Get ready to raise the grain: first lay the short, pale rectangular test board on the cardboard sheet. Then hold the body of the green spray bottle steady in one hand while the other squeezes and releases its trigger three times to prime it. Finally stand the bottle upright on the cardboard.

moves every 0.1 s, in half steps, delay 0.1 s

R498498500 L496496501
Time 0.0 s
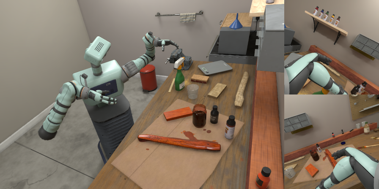C534 R439635451574547548552505415081t513490603i518589604m503590605e345666431 L528621548522525406403500477081t513510603i518411604m503411605e490667633

R496492503e492490501 L496492503e493488507
R495480505e477464506 L497482505e475466520
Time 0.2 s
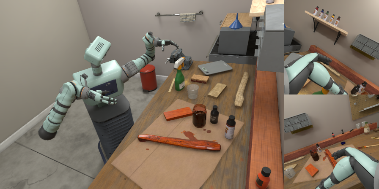C534 R439635451574547548552505415081t513490603i518589604m503590605e345666431 L528621548522525406403500477081t513510603i518411604m503411605e490666633

R495466507498500498500e468442513 L495468507498500498500e464444530
R493454507e466432517 L493456509e464428532
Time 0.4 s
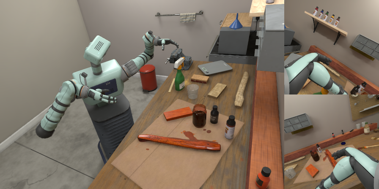C534 R439632451574547548552505415081t513490603i518589604m503590605e342662432 L528619549522525406403500477081t513510603i518411604m503411605e487663635

R495446505e471426519 L493448507e472416529
R496444501e476428518 L496444503e481414523
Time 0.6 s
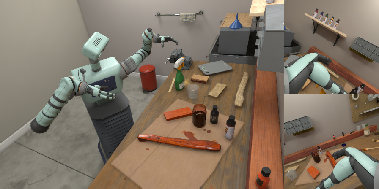C534 R438627452575547547552504415081t513490603i518589604m503590605e339654434 L527613550523524406403500477081t513510603i518411604m503411605e483655639

R498452498e480438517 L500452498e489426518
R500460498e484448517 L500460498e494438513
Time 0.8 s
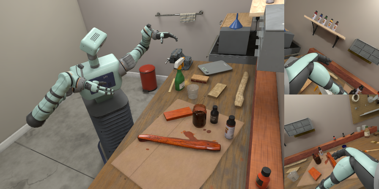C534 R438620452575547547552504415081t513490603i518589604m503590605e336646436 L527607550523524406403500477081t513510603i518411604m503411605e481646641

R500460500e486448516 L498460500e496442513
R498458500e486448516 L496456503e496440513
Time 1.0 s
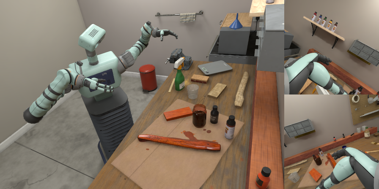C534 R438616452574547548552504415081t513490603i518589604m503590605e334640437 L527603549522524406403500477081t513510603i518411604m503411605e480639643

R496460501e488450516 L496458503e500442510
R498458500e490448516 L498456500e502442510
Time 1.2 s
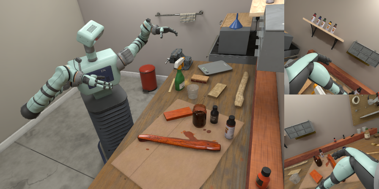C534 R438612452574547548552504415081t513490603i518589604m503590605e333634439 L527599550522524406403500477081t513510603i518411604m503411605e479632644

R498458500e490446514 L500456498e503440508
R498462500e490450514 L500460498e503446508
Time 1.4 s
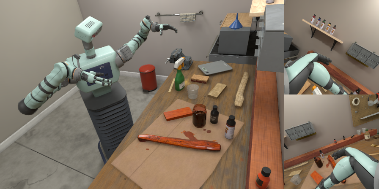C534 R438607452575547547552504415081t513490603i518589604m503590605e332628441 L527594550522524406403500477081t513510603i518411604m503411605e479626646

R500462498e492452513 L498460500e505452505
R500460498e492450513 L498460498e509454503
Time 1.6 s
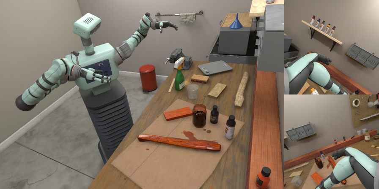C534 R438603452574547548552504415081t513490603i518589604m503590605e330622443 L528590549522524406403500477081t513510603i518411604m503411605e480619646

R498464498e492452511 L498462498e512458502
R498474498e490456512 L498470500502500500500e509462503
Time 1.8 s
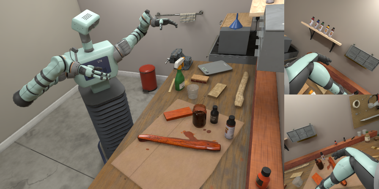C534 R439599451574547548552504415081t513490603i518589604m503590605e330616444 L528586549522524406403500477081t513510603i518411604m503411605e480614647

R498484498502500502500e491468507 L500484500e506476501
R498494500e496486503
